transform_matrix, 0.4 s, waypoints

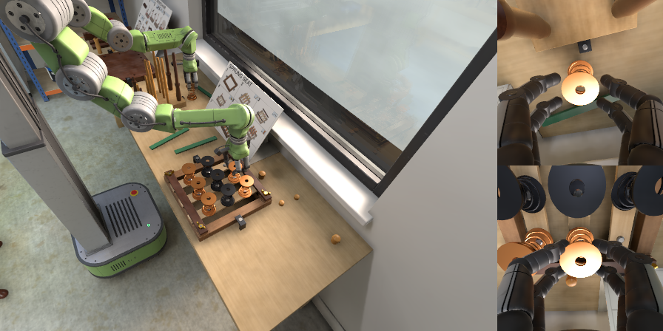R 496 -428 111, 0 0 -100, -1 100 0, 27, tips 19 -21 146, 18 23 146, -18 22 146, -18 -21 146. L 603 207 85, -1 0 -100, 24 97 0, 51, tips 18 34 146, 18 -33 146, -18 -33 146, -18 32 146. Base. Camera 101 -994 911, 42 51 -75, 83 -54 9
right matrix: -1.000 -0.008 0.001 0.496 -0.008 1.000 0.000 -0.428 -0.001 0.000 -1.000 0.111; gripper: 0.027; thumb: 0.019 -0.021 0.146; index: 0.018 0.023 0.146; middle: -0.018 0.022 0.146; ring: -0.018 -0.021 0.146
left matrix: -0.971 0.238 -0.006 0.603 0.238 0.971 0.003 0.207 0.006 0.002 -1.000 0.085; gripper: 0.051; thumb: 0.018 0.034 0.146; index: 0.018 -0.033 0.146; middle: -0.018 -0.033 0.146; ring: -0.018 0.032 0.146
base: 0.000 0.000 0.000

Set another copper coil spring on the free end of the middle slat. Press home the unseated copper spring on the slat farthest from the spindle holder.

right matrix: -1.000 -0.008 0.001 0.496 -0.008 1.000 0.001 -0.428 -0.001 0.001 -1.000 0.111; gripper: 0.012; thumb: 0.018 0.006 0.133; index: 0.018 -0.017 0.124; middle: -0.018 -0.015 0.126; ring: -0.018 0.015 0.127
left matrix: -0.968 0.252 -0.004 0.602 0.252 0.968 0.004 0.207 0.005 0.003 -1.000 0.074; gripper: 0.052; thumb: 0.018 0.035 0.146; index: 0.018 -0.033 0.147; middle: -0.018 -0.034 0.146; ring: -0.018 0.034 0.146
